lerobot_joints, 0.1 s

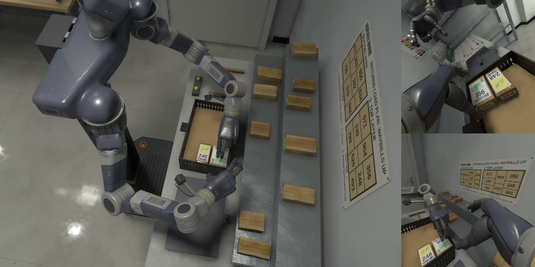R joints 73 40 -50 93 100 -85 -23, 456 -241 312, -1 71 -70, 81 42 42, 91, tips 15 -6 124, 23 99 126, 7 100 125, -10 40 66, -21 39 60. L joints 24 44 -69 82 80 -63 -55, 441 -73 156, 1 -26 -97, 5 97 -26, 96, tips 15 11 123, 23 -103 125, 6 -105 125, -10 -40 66, -21 -39 60. Torso joints 653. Base. Camera 448 -649 1312, -8 47 -88, 98 18 0
{"right_j1.pos": 73.4, "right_j2.pos": 39.5, "right_j3.pos": -49.8, "right_j4.pos": 93.1, "right_j5.pos": 99.7, "right_j6.pos": -84.9, "right_j7.pos": -22.6, "right_grip.pos": 95, "right_thumb_x.pos": 14.9, "right_thumb_y.pos": -6.4, "right_thumb_z.pos": 124.3, "right_index_x.pos": 23.3, "right_index_y.pos": 99.3, "right_index_z.pos": 125.8, "right_middle_x.pos": 6.6, "right_middle_y.pos": 99.6, "right_middle_z.pos": 125.3, "right_ring_x.pos": -9.7, "right_ring_y.pos": 40.4, "right_ring_z.pos": 65.9, "right_little_x.pos": -21.4, "right_little_y.pos": 38.9, "right_little_z.pos": 59.6, "left_j1.pos": 23.8, "left_j2.pos": 43.6, "left_j3.pos": -68.8, "left_j4.pos": 81.9, "left_j5.pos": 79.9, "left_j6.pos": -63.2, "left_j7.pos": -55.0, "left_grip.pos": 100, "left_thumb_x.pos": 15.2, "left_thumb_y.pos": 11.1, "left_thumb_z.pos": 123.4, "left_index_x.pos": 23.3, "left_index_y.pos": -103.2, "left_index_z.pos": 125.2, "left_middle_x.pos": 6.5, "left_middle_y.pos": -104.8, "left_middle_z.pos": 125.1, "left_ring_x.pos": -10.0, "left_ring_y.pos": -39.8, "left_ring_z.pos": 66.2, "left_little_x.pos": -21.0, "left_little_y.pos": -38.9, "left_little_z.pos": 59.8, "t1.pos": 652.6, "forward.pos": 0.0, "left.pos": 0.0, "turn_left.pos": 0.0}

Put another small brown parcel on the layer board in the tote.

{"right_j1.pos": 73.4, "right_j2.pos": 39.5, "right_j3.pos": -49.8, "right_j4.pos": 93.1, "right_j5.pos": 99.7, "right_j6.pos": -84.9, "right_j7.pos": -22.5, "right_grip.pos": 95, "right_thumb_x.pos": 14.7, "right_thumb_y.pos": -6.4, "right_thumb_z.pos": 124.3, "right_index_x.pos": 23.3, "right_index_y.pos": 98.6, "right_index_z.pos": 125.8, "right_middle_x.pos": 6.7, "right_middle_y.pos": 99.4, "right_middle_z.pos": 125.3, "right_ring_x.pos": -9.7, "right_ring_y.pos": 40.5, "right_ring_z.pos": 65.8, "right_little_x.pos": -21.2, "right_little_y.pos": 38.9, "right_little_z.pos": 59.6, "left_j1.pos": 25.3, "left_j2.pos": 43.4, "left_j3.pos": -68.7, "left_j4.pos": 82.9, "left_j5.pos": 79.5, "left_j6.pos": -63.4, "left_j7.pos": -55.6, "left_grip.pos": 95, "left_thumb_x.pos": 15.2, "left_thumb_y.pos": 4.1, "left_thumb_z.pos": 124.4, "left_index_x.pos": 23.3, "left_index_y.pos": -96.2, "left_index_z.pos": 125.2, "left_middle_x.pos": 6.5, "left_middle_y.pos": -95.7, "left_middle_z.pos": 125.1, "left_ring_x.pos": -10.0, "left_ring_y.pos": -40.0, "left_ring_z.pos": 65.6, "left_little_x.pos": -20.7, "left_little_y.pos": -38.8, "left_little_z.pos": 59.8, "t1.pos": 652.6, "forward.pos": 0.0, "left.pos": 0.1, "turn_left.pos": 0.0}
